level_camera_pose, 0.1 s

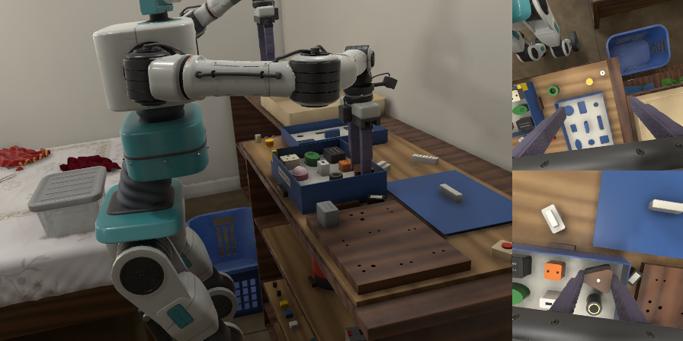R 211 430 1111, 0 100 0, 20 0 -98, 52. L 15 220 1597, 0 100 0, -14 0 99, 128. Base. Camera 510, -4 35 94, 99 10 0
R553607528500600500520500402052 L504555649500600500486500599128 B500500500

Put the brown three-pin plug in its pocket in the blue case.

R553609528500600500520500402042
